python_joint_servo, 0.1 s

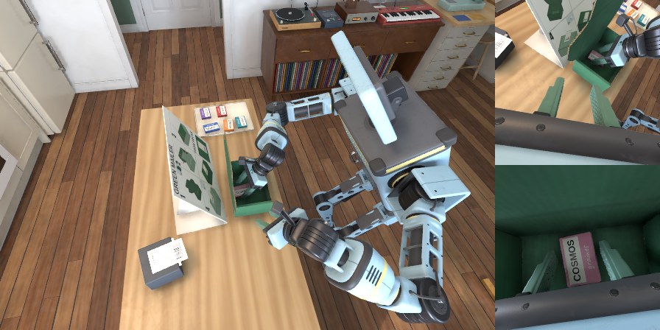R joints 106 12 -72 93 -137 92 65, 612 0 31, 56 6 -83, 11 -99 0, 63. L joints 126 59 -67 94 -66 72 -24, 581 246 240, 35 -66 -66, -88 -47 0, 40. Torso joints 342. Base. Camera 708 574 933, -12 -60 -79, -98 18 1
right.servo_j([1.852, 0.217, -1.264, 1.623, -2.386, 1.598, 1.143])
right.gripper.move(0.063)
left.servo_j([2.193, 1.025, -1.165, 1.634, -1.147, 1.262, -0.422])
left.gripper.move(0.040)
torso.move(0.342)
base.move(0.000, 0.000, 0.000)

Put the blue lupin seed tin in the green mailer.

right.servo_j([1.915, 0.215, -1.214, 1.659, -2.324, 1.680, 1.142])
